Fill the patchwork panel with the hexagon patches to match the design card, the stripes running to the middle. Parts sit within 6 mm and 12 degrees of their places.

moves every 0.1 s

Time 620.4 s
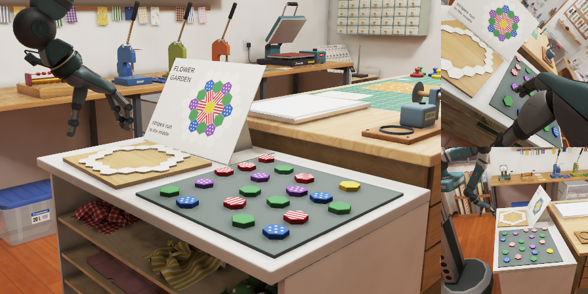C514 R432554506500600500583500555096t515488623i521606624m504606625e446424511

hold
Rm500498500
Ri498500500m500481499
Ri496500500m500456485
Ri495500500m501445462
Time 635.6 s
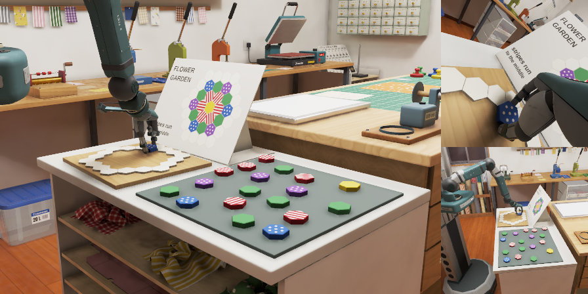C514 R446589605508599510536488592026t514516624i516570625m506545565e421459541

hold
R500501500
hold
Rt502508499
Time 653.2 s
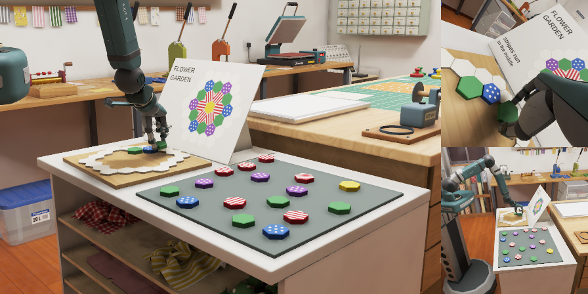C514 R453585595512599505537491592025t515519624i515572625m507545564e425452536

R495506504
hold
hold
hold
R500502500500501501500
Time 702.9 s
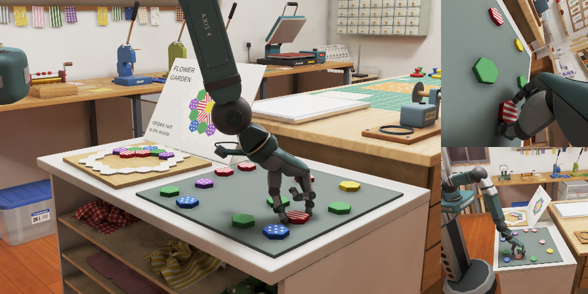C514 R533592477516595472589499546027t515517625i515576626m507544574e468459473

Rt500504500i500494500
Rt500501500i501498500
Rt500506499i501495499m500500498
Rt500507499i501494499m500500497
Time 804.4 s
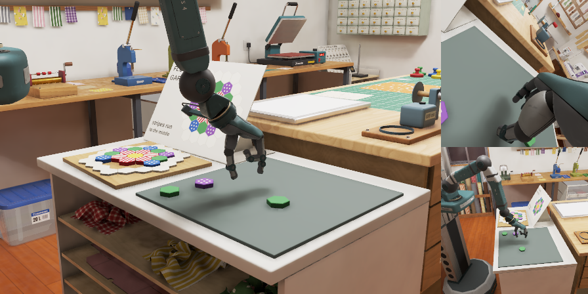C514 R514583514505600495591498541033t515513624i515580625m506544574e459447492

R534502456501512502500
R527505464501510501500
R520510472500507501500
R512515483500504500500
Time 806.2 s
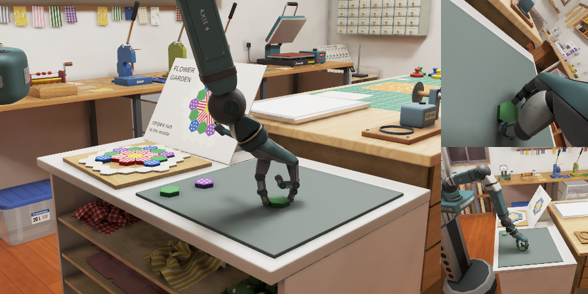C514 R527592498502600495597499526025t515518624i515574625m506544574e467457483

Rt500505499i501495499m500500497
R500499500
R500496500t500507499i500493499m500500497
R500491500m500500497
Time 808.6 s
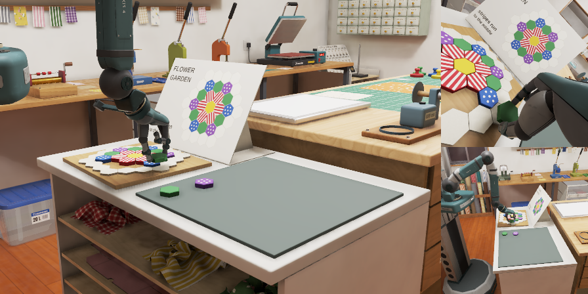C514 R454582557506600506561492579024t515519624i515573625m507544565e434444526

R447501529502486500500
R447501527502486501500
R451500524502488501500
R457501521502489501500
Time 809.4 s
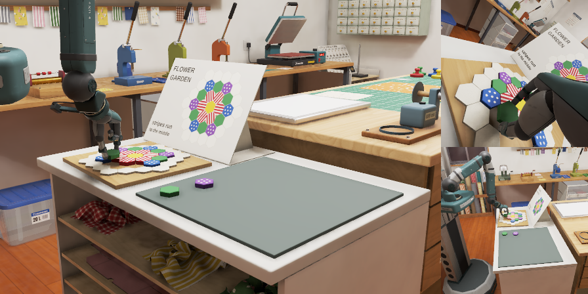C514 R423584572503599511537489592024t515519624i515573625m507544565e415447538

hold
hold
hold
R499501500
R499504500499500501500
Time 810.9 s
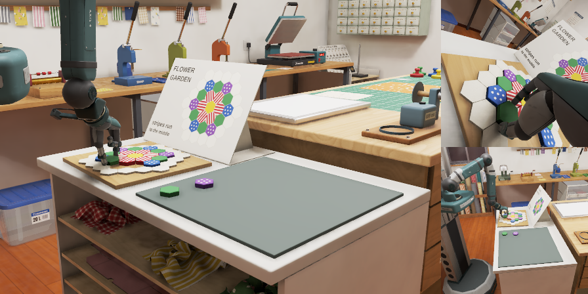C514 R423588572502599511537489592025t515518624i515573625m507544565e415451540

Rt500496500i500504500
Rt500495500i500505500
Rt500496500
hold
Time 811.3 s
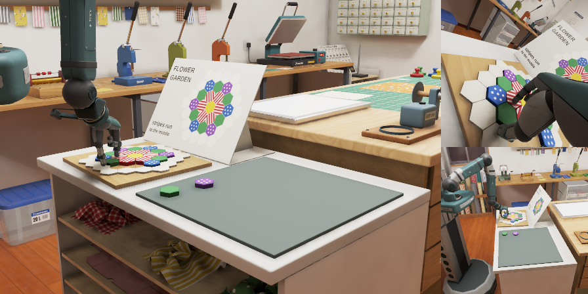C514 R423588572502599511537489592031t515515624i515578625m507544565e415451540

hold
Rt501499500
R500499500
R500495500t501499500
R500489500i500501500m500500503
R502486497500500499500t500501500m500499506
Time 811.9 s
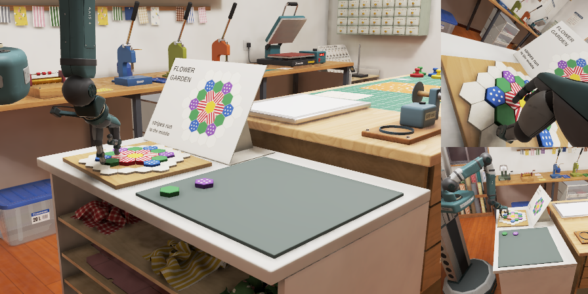C514 R423586572502599511537489592033t516513624i515579625m507544566e414449539

R506488493499500499500m500500506
R513492486498501498500m500500505
R521496477497502496500m500500503
R528498468496502494500m500500502
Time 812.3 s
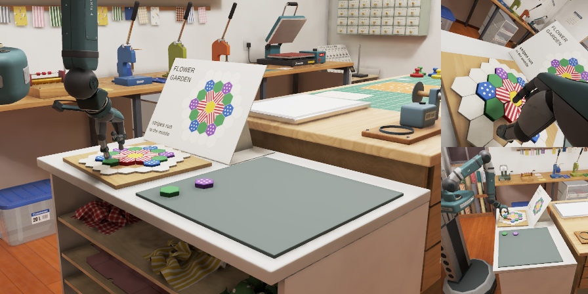C514 R426583568505600509538490592033t516514624i515580625m507543572e418445535

R533500461495503493500
R535501457494503492500
R536501454493503492500m500500501
R536500454493503491500
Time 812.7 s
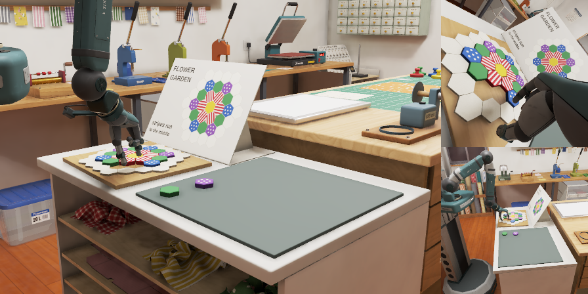C514 R440582552515599501540493591032t516514624i515580625m507543574e430444528

R535500453493503491500
R534501453493503491500
R534501453492503491500
R532503456493503492500
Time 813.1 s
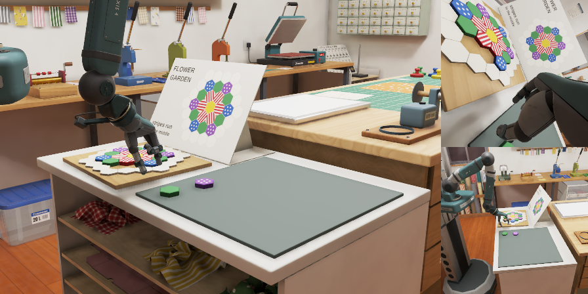C514 R457583531529595490544497590032t516514624i515580625m507543574e442445518

R528506461494503493500
R521511471495502494500
R513516481497501496500
R507518490498501498500
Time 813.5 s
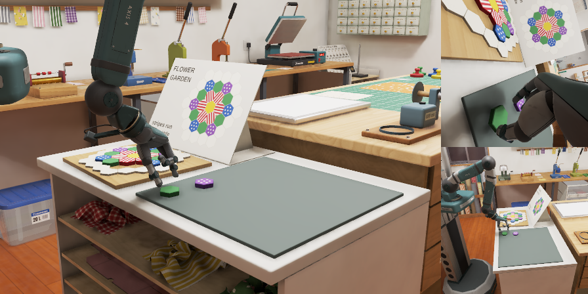C514 R466586519536592483546499589032t516514624i515580625m507543574e452451511

R503516495
R501511498
hold
R500501500
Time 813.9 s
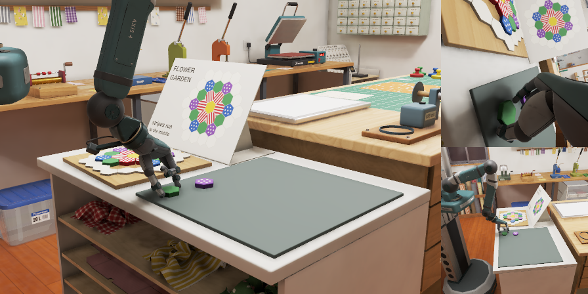C514 R467592517537591481547499588032t516514624i515580625m507543574e454456511

hold
hold
Rt500505500i501495500
hold
Rt499505500i500495500
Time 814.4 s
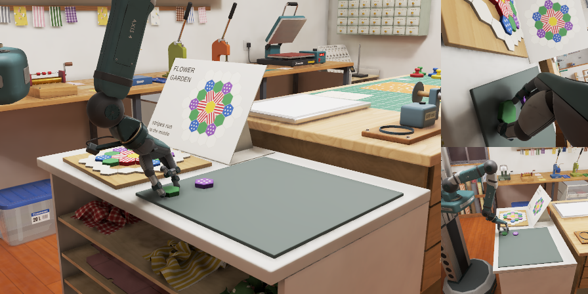C514 R467592517537591481547499588026t516518624i515575625m507543574e454456511

Rt500504500i500495500
Rt500504500i500495500
Rt500502500i500497500m500500499
Rt501506499i501494499m500500497
hold
Rt500508499i501492499m500500497
R501500500501503502500m500500497
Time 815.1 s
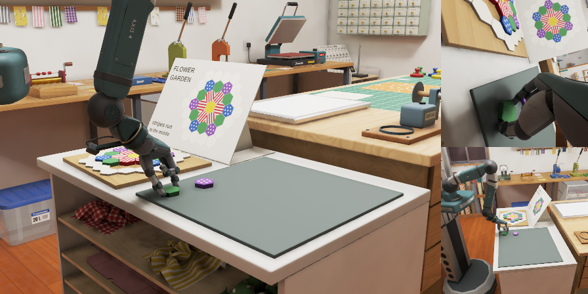C514 R467592517536591481547499588024t515519624i515573626m507543571e454456511

R501500500503506504500m500500497
R502500500504509506500m500500497
R502500499505511508500
R502499499506513509500t501507499m500500497
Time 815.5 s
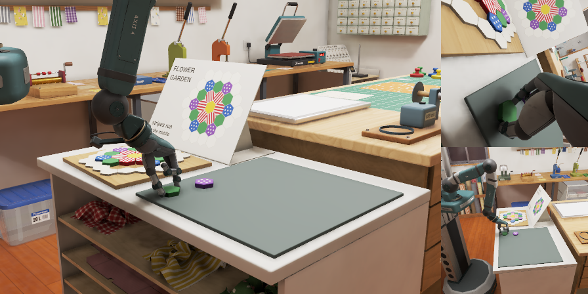C514 R467592517525596483559499581024t515519624i515573626m507544567e454454510

R503500499507514508500
R503500499507514508500
R502500499507513507500m500501499
R501500498505511505500
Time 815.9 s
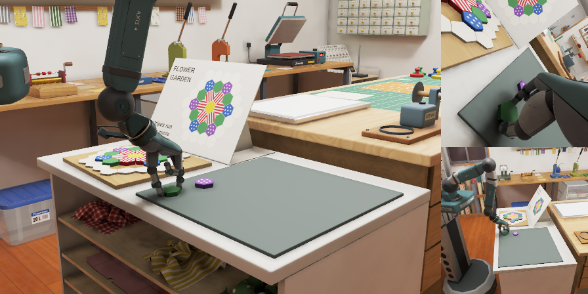C514 R467592518511599490574499568024t515519624i515573626m507544565e454452508

R501500498504508504500t501505499i500495499
Rt500502500i500498500
Rt500499500i500501500m500499501
Rt500497500i500503500
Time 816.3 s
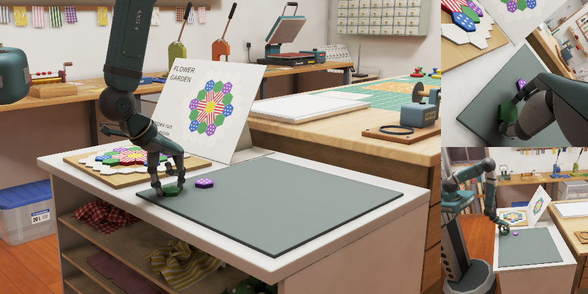C514 R467592517508599492577499564026t514518624i515575626m507544565e455452507

Rt500497500i500503500
R500500500
Rt500499500m500500503
Rt501500500m500500506
R500499500t501506500i500494500m500500508
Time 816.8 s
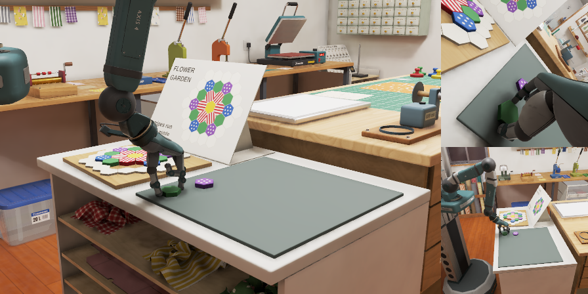C514 R467592517508599491577499564029t514516624i515577626m507543569e455452507

hold
Ri500493500
Rt500502500i500496499
Rt500506499i501492498m500500497
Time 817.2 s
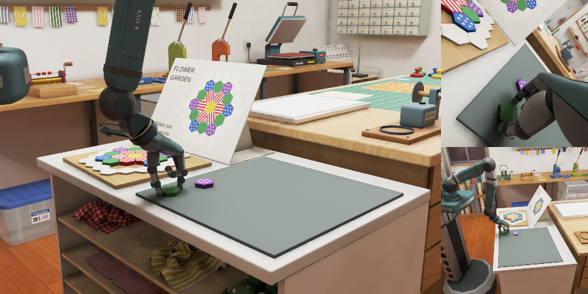C514 R467592517508599492577499564024t515519625i515573626m507543574e455452507

hold
Rt501509499i501492499m500500497
Rm500500497
R500499500
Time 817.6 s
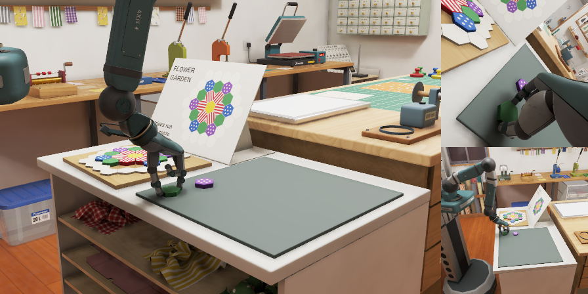C514 R467592517508599492577499564024t515519625i515573626m507543570e455452507

R500496500t500508499m500500497
R500491500
R499484502m500500497
R498479505500499500500
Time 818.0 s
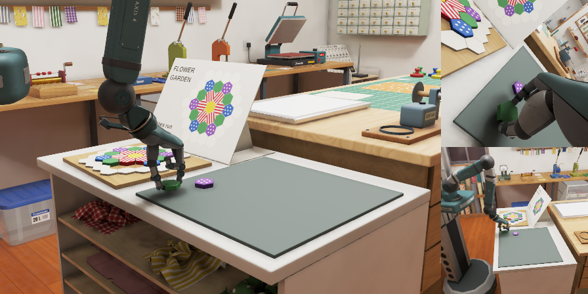C514 R467587518508599492577499564024t515519625i515573626m507543566e453448507

R493482514501496499500
R488489525501492499500m500501498
R482495537501488498500
R477498546502486498500
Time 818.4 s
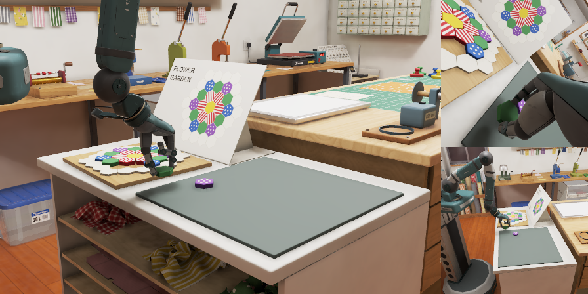C514 R461582529511599495567496574024t515519625i515573626m507544564e446443512

R474500550503485498500
R472500551503485498500
R471500551503485498500
R470500550503486499500
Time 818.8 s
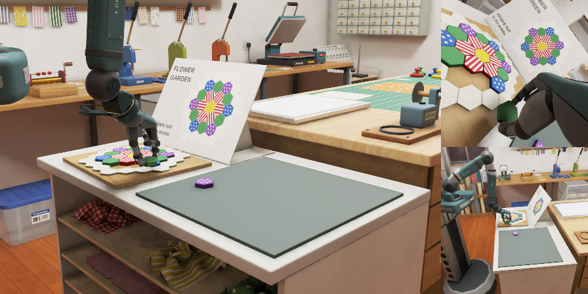C514 R452582547514599500552492585024t515519625i515573626m507544564e435444524

R471501546503487499500
R474501539503489499500
R481504527502493500500
R488505517501496500500
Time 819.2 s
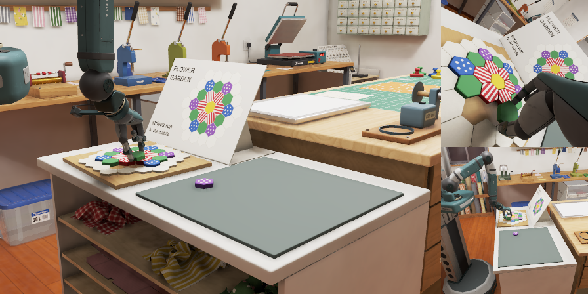C514 R441584564515599506538489592024t515519625i515573626m507544564e426446532

R493504509
R497502503
R498501500500500500500
R499501500
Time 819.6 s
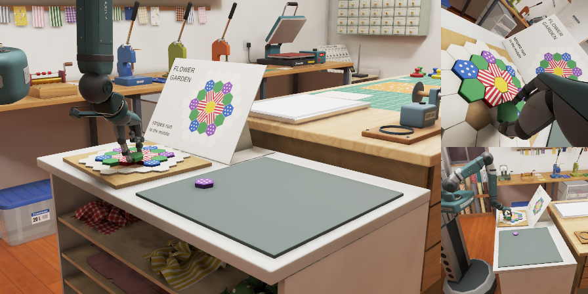C514 R440584565515599506537489592024t515519625i515573626m507544564e425447533

hold
hold
R500501499501501501500
R500503499501502501500
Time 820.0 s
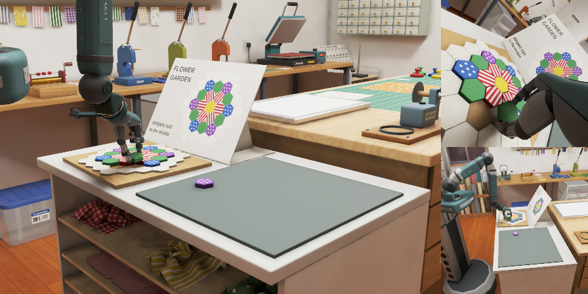C514 R440585565514599507538489592024t515519625i515573626m507544564e425447533

R500507499
R500509500
R501507500
R501505500
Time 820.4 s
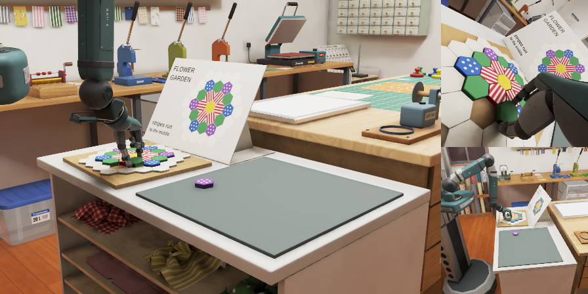C514 R440588565514599507538488592024t515519625i515573626m507544564e426450535

hold
R500501500
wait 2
Rt500504499i500496499
Rt501500500i500500501
Rt500498500i500502500
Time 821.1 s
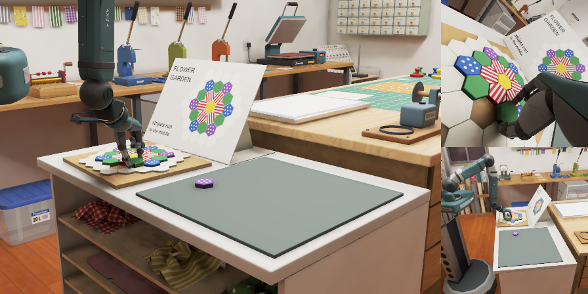C514 R440588565514599507538489592025t515519624i515574626m507544564e426451535

Rt500496500i500504500
Rt500492500i500507499m500499502
Rm500499506
Rt500492500i500503500
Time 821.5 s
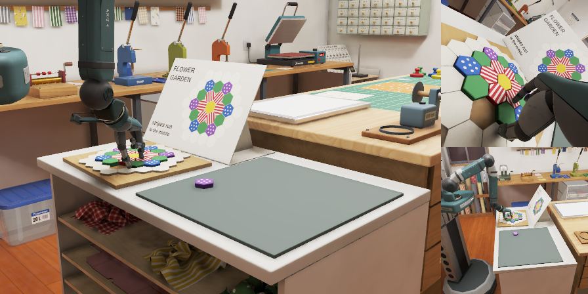C514 R440588565514599507538488592032t515515624i515580625m507543567e426451535

Rm500500506
Rt501495500i500499500m500500504
R500500499m499500503
R500496499t501496500
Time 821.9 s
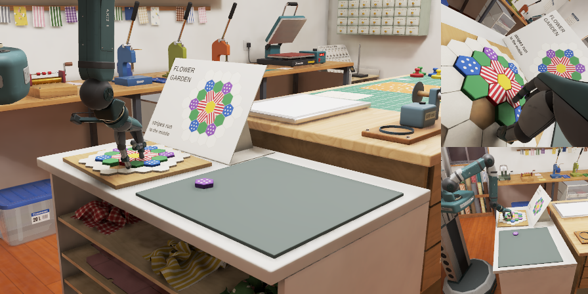C514 R440588565514599506538489592035t515511624i515580626m506543573e426451535

R499489500m500500501
R502486499500501500500t500502500
R507487495499501500500t500504500
R516492489498502498500
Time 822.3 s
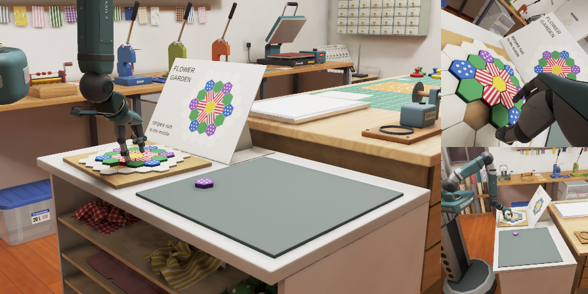C514 R441583564514599506539489591035t515511624i515580626m506543574e425446532

R526496482497503497500
R535499475496504496500
R542500470494505495500t500501500
R546500467494505495500
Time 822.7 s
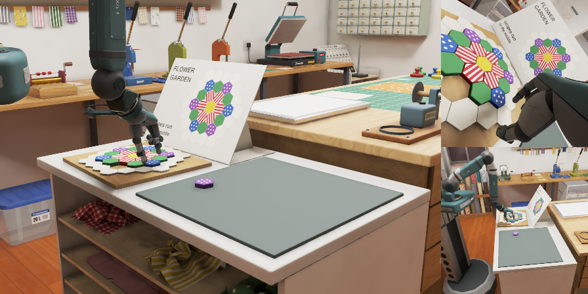C514 R455582555520598499543492590033t515513624i515580626m506543574e434444526

R547500465494505495500
R546501463493505495500
R545501463493505495500
R542502466494504495500
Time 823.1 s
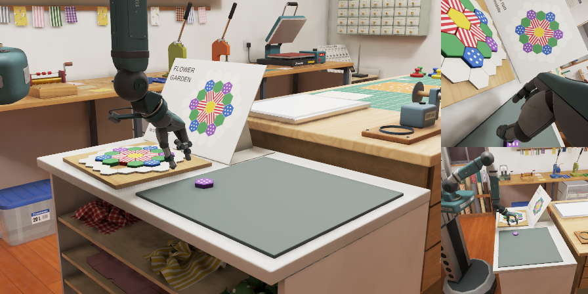C514 R472583543525596490549496587033t515513624i515580626m506543574e444444515

R535506470495504496500
R526511477496503497500
R516516485
R508518492499501499500
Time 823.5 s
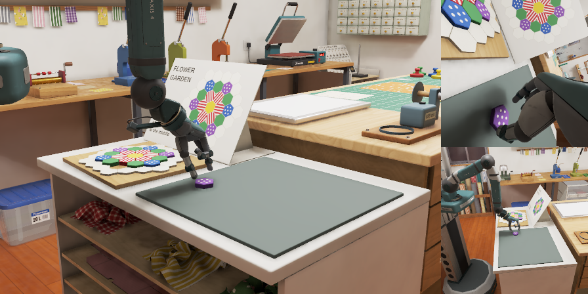C514 R486587532530594483553499585033t515513624i515580626m506543574e451449510

R503515497
R501510499
hold
R500501500
